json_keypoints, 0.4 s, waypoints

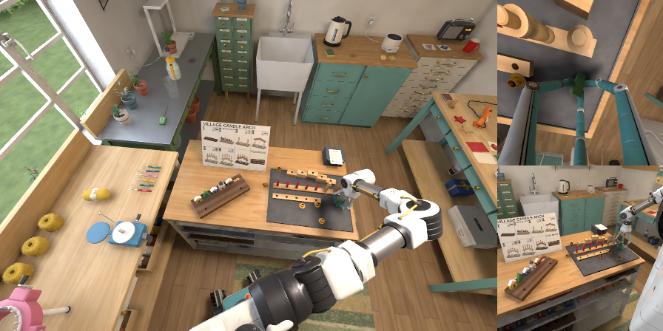R 289 -722 33, 0 0 -100, -73 -69 0, 17, tips 0 -20 200, 10 7 200, -10 7 199. Base. Camera 51 -29 1174, 51 -23 -83, -40 -91 0
{"arm": {"points": [288.3, -722.0, 153.1, 302.1, -708.9, 33.2, 275.2, -734.3, 33.0], "thumb": [0.0, -20.1, 200.0], "index": [10.3, 6.7, 199.6], "middle": [-10.1, 6.8, 199.0]}, "base": [0.0, 0.0, 0.000]}

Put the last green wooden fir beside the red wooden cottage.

{"arm": {"points": [298.3, -710.8, 185.1, 305.3, -702.1, 65.2, 291.5, -718.5, 65.1], "thumb": [0.0, -13.5, 198.0], "index": [9.4, 2.5, 198.7], "middle": [-10.3, 2.5, 198.2]}, "base": [0.1, 0.1, 0.000]}
